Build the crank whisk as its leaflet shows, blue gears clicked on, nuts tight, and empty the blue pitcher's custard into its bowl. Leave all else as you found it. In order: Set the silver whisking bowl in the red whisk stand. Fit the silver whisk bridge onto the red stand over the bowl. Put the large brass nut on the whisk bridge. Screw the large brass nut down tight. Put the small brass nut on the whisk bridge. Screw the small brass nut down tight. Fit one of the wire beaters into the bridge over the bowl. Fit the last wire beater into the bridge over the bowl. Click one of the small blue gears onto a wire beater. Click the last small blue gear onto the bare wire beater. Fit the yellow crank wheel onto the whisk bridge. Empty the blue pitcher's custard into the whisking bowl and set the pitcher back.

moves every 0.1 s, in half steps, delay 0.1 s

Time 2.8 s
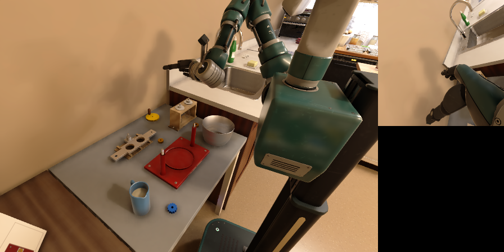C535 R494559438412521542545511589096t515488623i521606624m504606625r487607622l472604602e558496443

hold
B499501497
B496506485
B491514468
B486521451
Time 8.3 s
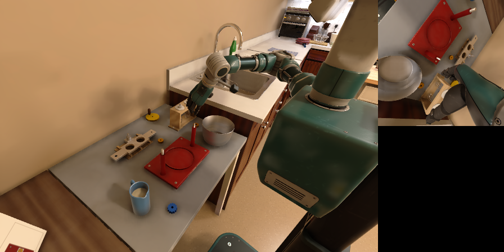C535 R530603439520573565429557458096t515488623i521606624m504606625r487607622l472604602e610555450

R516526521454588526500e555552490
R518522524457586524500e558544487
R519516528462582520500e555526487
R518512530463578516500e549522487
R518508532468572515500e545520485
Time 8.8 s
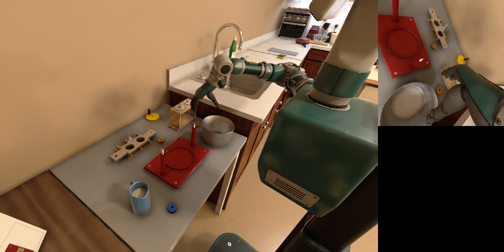C535 R536611443530595505405529513096t515488623i521606624m504606625r487607622l472604602e625566447

R519508534471566512500e542516485
R518504532475560511500e541508486
R518502530478554508500e536506487
R516500528482548507500e528502489
R515500524485540507500e525502489
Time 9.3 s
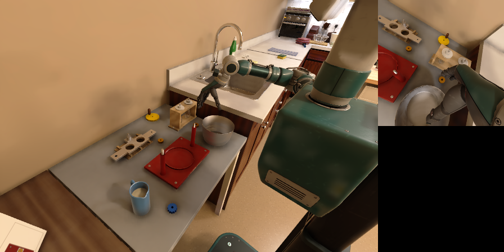C535 R540613451510594467425529559096t515488623i521606624m504606625r487607622l472604602e636569443

R511498519488530505500
R509498513491522502500
R507498508494514502500
R504498502
R502498499500502500500
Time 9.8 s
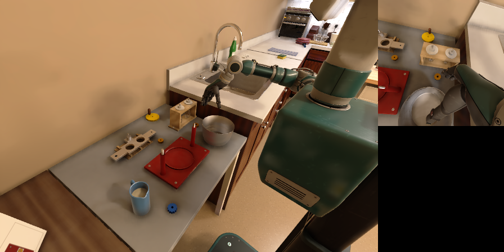C535 R542613456495590456442533574096t515488623i521606624m504606625r487607622l472604602e640569441

hold
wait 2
R500500497
hold
R500500494
hold
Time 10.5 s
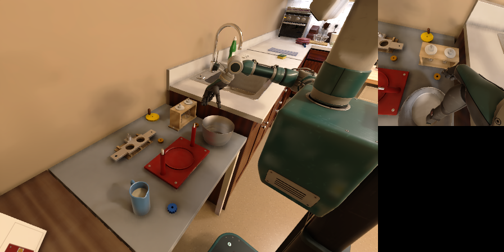C535 R542613456495590456442533575096t515488623i521606624m504606625r487607622l472604602e640569441

R500498497
hold
hold
R499520498t500505501i500495501m500495500r500495500l500497502
R499544498t500510501i500490501m500489500r500489500l500492504
R497560500t500511501i500488501m500488500r500488500l500491504
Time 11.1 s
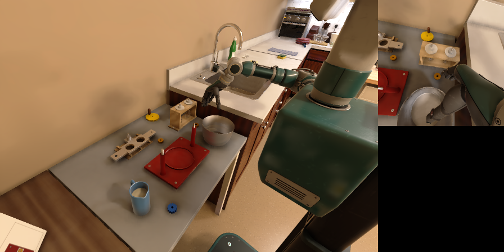C535 R542616456495590456442533575096t515491624i521602625m504603625r488603622l472603603e640569441

R497566500t500513500i500488500m500488500r500488500l501492504
R497570500501500502500t500512500i500489500m500488500r500488500l501494503
R499572498t500512500i500489500m500488500r500488500l500490502
R499570498t500513500i500489500m500488500r500488500l500489502
R499566498t500501500i500500499m500499500r500495500l500492500
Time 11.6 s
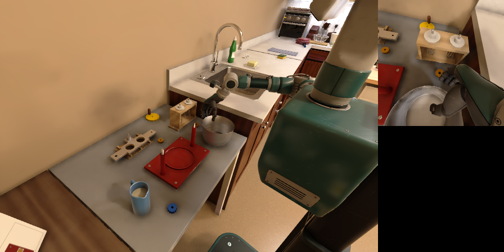C535 R542635457495590456442533575058t515510624i521583626m504583625r488583622l473587609e640575440

R499552498t500509499i500496499m500498499r500495500l500494500
R500534497t500499500i500497500m500497500r500498500l500499500
R500516497t500503500i500495500m500495500r500496500l500496500
Rt500502500i500496500m500496500
Rt500510499i500496500m500499500
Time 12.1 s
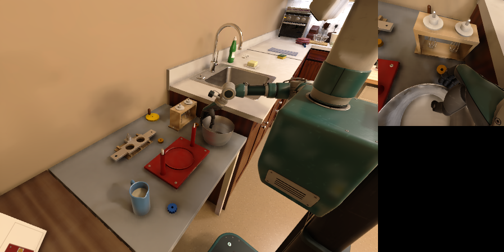C535 R542645457495590457442532575046t515516624i521576625m504577625r488576622l473579609e638579440

Rt502523495i500489498m500495499
Rt500501500i500500501m500499500
Rt499492502i500503501
Rm500501501
Rt500495501
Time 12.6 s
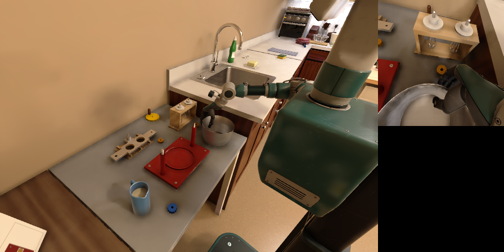C535 R542645457494590457442532575037t515522624i521574626m504575625r488575622l473577609e638579440

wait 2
Rt500507500i500494500m500494500r500495500l500495500
Rt500506500
Rt500506500i500494500m500494500r500495500l500495500
Rt500506500i500494500m500494500r500495500l500495500
Rt500505500i500494500m500494500r500495500l500495500
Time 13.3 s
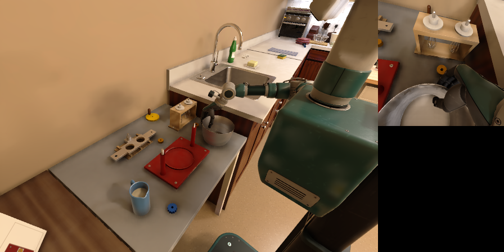C535 R542645457494590457442532575028t515525625i521568626m504569626r488570622l472572609e639579440

Rt500505500i500494500m500494500r500495500l500495500
Rt500506500i500494500m500494500r500495500l500495500
R500498497t500505500i500494500m500494500r500495500l500495500
Rt500506500i500494500m500494500r500495500l500495500
Rt500506500i500493500m500494500r500494500l500495500
